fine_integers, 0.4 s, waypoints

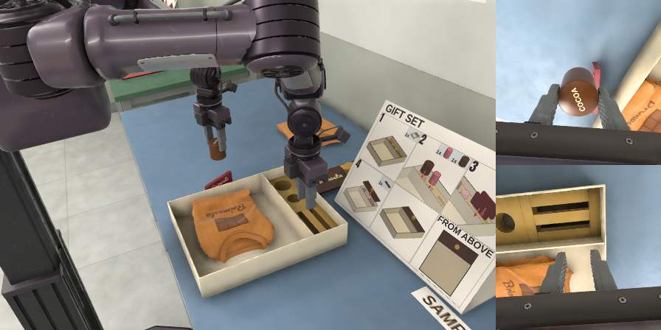R 491 -147 137, 0 0 -100, -1 -100 0, 30. L 394 206 138, 0 0 -100, 34 -94 0, 47. Base. Camera 138 -791 706, 28 80 -54, 92 -38 -9
49098,-14719,13718,31405,-108,45,2977,39355,20576,13828,-30920,-5386,38,4675,0,0,0

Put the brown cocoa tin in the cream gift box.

49086,-14790,13714,31406,-107,45,2977,50020,8506,13469,-29516,-10701,-59,4084,2,9,0
